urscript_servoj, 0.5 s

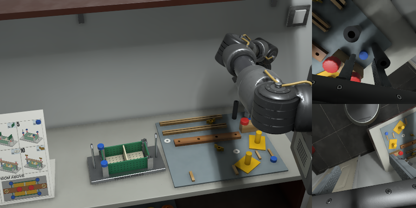R joints 156 6 -125 118 -34 46 -154, 381 -62 450, 0 0 -100, 0 100 0, 110. L joints 83 10 -112 58 -67 7 2, 618 167 57, 0 0 -100, 66 -75 0, 38. Torso joints 841. Base. Camera -712 527 1066, 81 2 -59, 1 -100 -1
servoj([2.7169, 0.0984, -2.1871, 2.0660, -0.5919, 0.8032, -2.6957]) # right
rq_move(0) # right
servoj([1.4549, 0.1746, -1.9622, 1.0083, -1.1636, 0.1150, 0.0342]) # left
rq_move(167) # left
set_torso([0.841])
set_base([0.000, 0.000, 0.0000])

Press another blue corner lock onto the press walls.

servoj([1.4264, 0.1654, -1.9717, 0.9785, -1.1383, 0.1066, 0.0214]) # left
set_base([0.000, 0.000, -0.0001])
